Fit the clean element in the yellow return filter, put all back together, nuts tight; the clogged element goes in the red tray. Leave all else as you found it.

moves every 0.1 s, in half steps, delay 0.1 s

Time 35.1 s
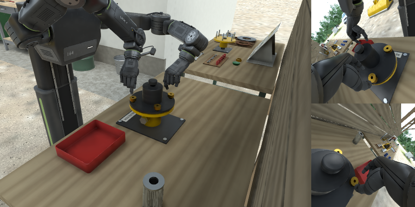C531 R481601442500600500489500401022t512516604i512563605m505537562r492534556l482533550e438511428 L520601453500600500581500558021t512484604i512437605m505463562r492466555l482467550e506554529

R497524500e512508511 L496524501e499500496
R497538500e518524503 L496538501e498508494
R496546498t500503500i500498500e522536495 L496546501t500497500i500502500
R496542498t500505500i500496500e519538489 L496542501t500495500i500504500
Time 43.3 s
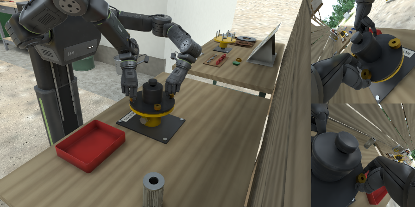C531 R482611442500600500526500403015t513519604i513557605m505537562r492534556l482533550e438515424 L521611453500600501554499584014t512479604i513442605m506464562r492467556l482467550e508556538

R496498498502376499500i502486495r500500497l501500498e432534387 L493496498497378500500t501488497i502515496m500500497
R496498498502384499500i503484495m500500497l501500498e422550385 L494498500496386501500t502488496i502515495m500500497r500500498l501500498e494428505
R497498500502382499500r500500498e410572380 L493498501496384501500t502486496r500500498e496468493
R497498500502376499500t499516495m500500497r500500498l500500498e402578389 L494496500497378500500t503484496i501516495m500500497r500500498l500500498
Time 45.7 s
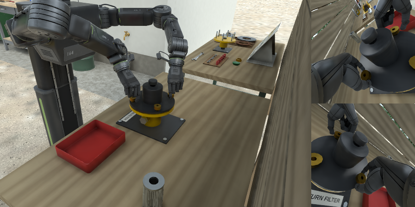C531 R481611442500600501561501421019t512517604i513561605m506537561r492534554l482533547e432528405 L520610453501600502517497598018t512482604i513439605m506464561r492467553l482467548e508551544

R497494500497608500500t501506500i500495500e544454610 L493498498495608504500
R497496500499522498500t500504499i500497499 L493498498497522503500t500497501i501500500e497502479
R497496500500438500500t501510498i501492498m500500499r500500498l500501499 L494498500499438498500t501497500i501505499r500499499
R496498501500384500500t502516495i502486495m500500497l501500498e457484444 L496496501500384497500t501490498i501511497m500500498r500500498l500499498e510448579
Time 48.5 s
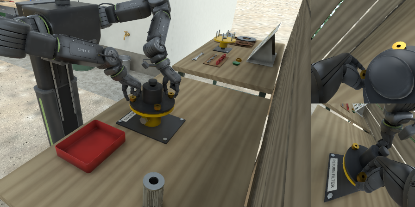C531 R480611442497600499597503524015t513522604i513561605m506538553r492535548l482535543e410539386 L520610452499600501418499557015t512479604i512441605m506463553r492465547l482464542e505533534

R503494503499616496500e580486547 L501498504497616500500e512530548
R501496504499610498500t500497500i500499500m500499504r500500503l500498502e590454568 L503496500494608500500t500502500i500499500m500501504r500500502l500500502e516556539
R500498503499604498500i499500500m500499506r500499503l500498505e592432585 L502494499494604500500t501501500m500500505r500501505l500502504e517598532
R498500501497610500500m500499506r500501504e590418605 L500496500497608500500m499500506r500500504l501502505
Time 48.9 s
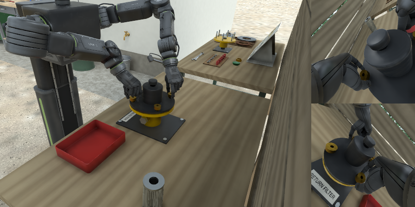C531 R481610442500600501590501456018t513519604i513561605m506537554r492535548l482534543e421539392 L520610453500600502473498596019t511482604i512438605m506463553r492465548l482464543e506537543

R499498498497622500500m500500505r500499504l501500502e587408628 L500498503498622501500m499500505r500500502l500501503
R497498497498634501500t500505500i500495500m499500504r500499505l501500503e580414642 L497498503497634503500t501495500i501506500m500500505r500500504l500501504
R497496497498640501500e566432641 L496498501495642504500l500501503
R497494500497592500500i500495500r500500502e541442615 L493496498494594502500i500506500m500500502
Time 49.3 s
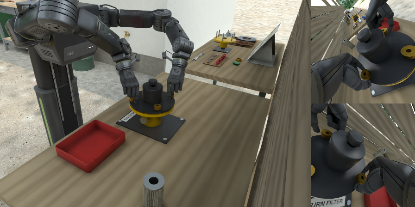C531 R481611442500600501541501409018t512518604i512560605m506536561r492534554l482533548e436525411 L521610453501600502540497592018t512482604i512439605m505464561r492466552l482466548e508554541

R498494501497504500500t501500500i500498500e507448563 L493498498497504500500t500501500i500502499
R498496501500424500500t502507499i501493498m500500499r500501499e475462498 L496498501500424497500t500494499i501507498m500500499
R494498502501380502500t502514497i502487496m500500497r500500497l500500498e452500423 L495498504502378499500t501488497i502511497m500500497r500500497l501500498
R494498502500370500500t501517495i502486495e440522391 L494496502499368498500t502484496i502515496
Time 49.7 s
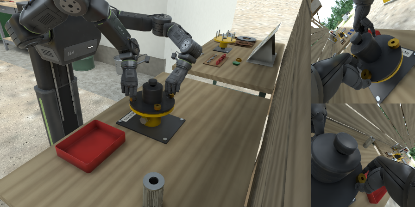C531 R482610442500600500522500403015t513519605i513556605m505536562r492534555l482533550e439515424 L521610452501600501558499582014t512480604i513443605m505463562r492466555l482467550e508556537

R494498500500378500500i502485495m500500497l501500498e433530386 L496496498497376500500i502516495m500500497
R496498498500386500500t498514496m500500497r500500498l501500498e427540391 L494496500496388501500t503486496i502517495m500500497r500500498l501500498
R497498500502386499500r500500498e415562383 L493498501496390501500r500500498e491452492
R496498498502382499500m500500497r500500498l500500498e405576387 L494498500497386500500i502515496m500500497r500500498l500500498
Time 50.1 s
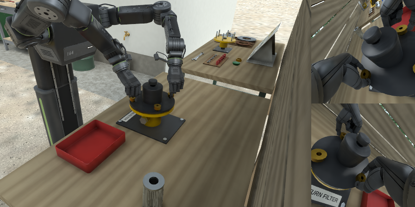C531 R481610442500600500581500442012t515522604i513556605m505536558r492533552l483533547e429519407 L520610453500600502487498599011t512478604i513444605m505463558r492466552l483467548e507542545

R496498498502376499500e405574402 L496496498497376500500i502516495r500500498l500500498
R495500497500368500500m500500497r500500498l500500498e421550433 L496496498497366497500
R495500497502374499500 L496496498497372497500t505486496m500500498r500500498l500500498
R497498497503392497500e483476502 L497496500499392496500e486494417
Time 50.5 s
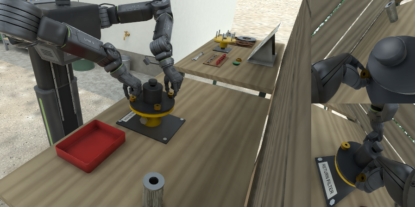C531 R481611442498600499599502510011t514523604i512556605m505536555r492533550l482533545e414530390 L520610453499600501426498567011t511477604i514443605m505463556r492466550l482467545e507539539

R502496496503412495500t499512496m500501499r500501498l500501499e493504495 L497496500500410497500e478478419
R503496497503424495500t499510497i503484496e489556478 L496496501502422499500t504487496i501514496m500499499r500499499l500499499e471464417
R502496499502464496500t499505499i501493499r499500500 L496496498502460499500t501494499i500506499e477466449
R499498498503514497500t499501500i499501500m500499501r500499501l500499501e495510494 L496496498502512499500t499500500i501500500m500500501r500500501l500500501
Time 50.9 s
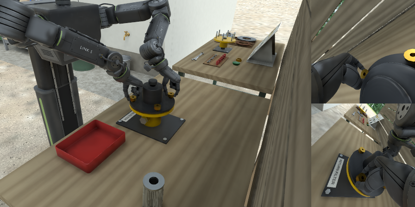C531 R481610442499600499578502563012t514523604i513556605m505537553r492534548l482534544e411531389 L520610453500600500401500516011t512477604i513444605m505463554r492466548l482467544e504536526

R497498500502556499500t499500500i499502500e495502497 L496496501500556500500t500501500i501499500m500501501r500501501l500501501
R497500503501584502500t500499500i500502500 L497498503501584502500t500502500i501499500
R500500503500606500500t500498500i500501500 L498500504501606502500t500502500i500499500
R504496499500620497500 L498500501500620500500t500502500i500499500e514504575
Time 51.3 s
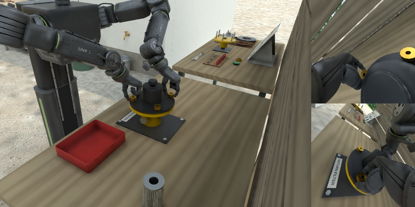C531 R480610442499600500585501553013t513522604i512560605m505536554r492533549l482533545e409533387 L520610452500600500404500528014t512479604i513441606m505463554r492466549l482467544e503532529

R507494499500622494500t500498500i500499499 L497498503498620501500t500502500e513516570
R504494502500618494500e567512535 L498498504498616501500i500499500m500500503r500500503l500500502
R501496504499612496500t500498500m500500503r500500502l500500501e582480556 L500496503497610500500t501502500m500500505l501500503e514544544
R500498503499608498500t500498500m500500505e591448578 L503494500497606500500i499499500m500500505e519584537
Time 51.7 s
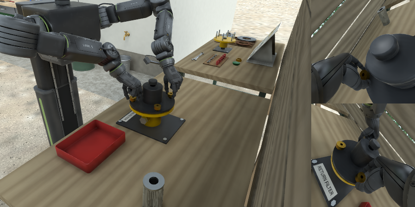C531 R481610442499600501598501480016t513520604i512561605m505536554r492533549l482533545e416539389 L519610453499600502450498587017t511481604i513440606m505464555r492467550l482467545e506534541

R498498501497608500500t500498500l500500501e592426598 L503496500497606500500m500500504r500500502
R498498501498618501500m500500504r500500502l500500501e590416620 L503498503497618503500m500500503l500500501
R497498500497628503500t500502501i500499501m500501504r499501505l500500505e585416638 L500498503497630503500t501498501i500504500m500500503r500500503l500500503
R497496500497638503500t500504501i500497501e573422649 L496498501495640504500t500496501i500506500
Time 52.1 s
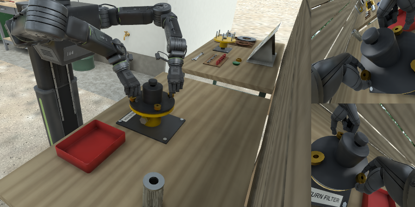C531 R481610442500600501566501425018t513518604i512561605m505536559r492533551l482533546e431529403 L520610453501600503511497599018t512482604i513439606m505464561r492467553l482467548e508548545

R497496500497626500500t500504500i500496500e555438637 L493496498495628504500t500495500
R500494500499550498500t500504500i500494500m500500501e522448590 L493498498496550501500t500498499i500504499
R500494500499462498500t500504499i500496499l501500500 L494498500497462500500t500495498i501507498m500500499l500500499
R497496500500396500500t501509498i501492498m500500498r500500498l501501498e462482456 L496498501500396497500t501489497i502512497m500500497r500500498l500500498e510460579
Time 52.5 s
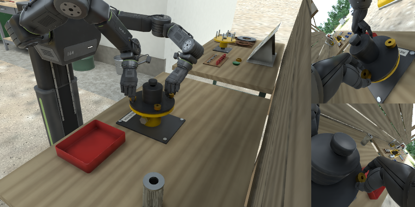C531 R481610442500600500505500400014t512521605i512558605m505537562r491534556l482533550e440517425 L520610452500600500571500571013t513479605i512443606m506464563r492467555l482468550e507557533

R493498501500372500500t501516495i502487496m500500497l501500498e445514399 L494496502500370497500t501484495i502516495
R494498500500372500500t500517495i502485496r500500497l501500498e436530383 L494496500499372498500t502485496i502516495m500500497r500500497l501500498
R494498500500382500500t500517495i503484495m500500497l500500498e431546380 L494496500496382501500i503517494m500500497l501499498
R497498500500388500500t499516495r500500498e422562379 L493496501496390501500t503486496i503516495r500500498e492430497
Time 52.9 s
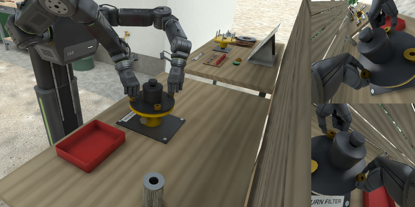C531 R481610442500600500565500424011t514523604i513556605m505537560r491534554l483533548e433516414 L521610453501600502513497599010t512477604i512444605m506464560r492467553l482468548e508547544

R496498498502388499500m500500497r500500498l500500498e412572383 L493496501496390501500t503485496m500500497r500500498l500500498e492470488
R496498498502384499500r500500498e407572398 L494496500497386500500r500500498l500500498
R496498498502378499500e414560421 L494496500497380497500
R496498498502374499500m500500498r500500498l500501498e432534448 L496496498497374497500t506486496m500500498r499500498l500500498
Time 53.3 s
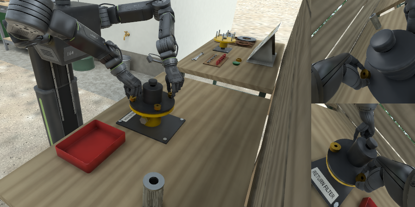C531 R481610442499600500598501480011t513523604i514556605m505537557r491534551l482533546e419526395 L520610453499600502449498586010t510477604i514444605m506464556r492467551l483467546e507538543

R496498498502384499500 L496496498497384497500e488496418
R499498498502402496500e489486499 L496496498500400497500
R503496497503416495500t502514496m500501498r500501498l500501498e492522488 L494496500500414497500m500499498r500499499l500499499e478482422
R503496497503426495500e488570474 L494496500502424499500e473474423
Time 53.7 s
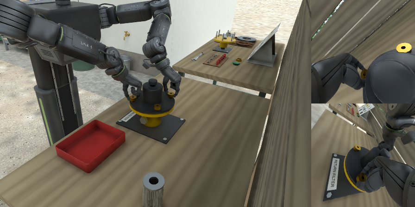C531 R481610442498600499588502547010t511524604i514557605m505537555r492534550l482534544e411528390 L520610453499600500406499535011t511477604i514444605m506464554r492467549l482467544e505538532

R502496499503448497500 L495496497502448499500
R499498498 L496496498502472499500
Rt500516495r500501499
Lt506485496i501516495r500499499l500499499
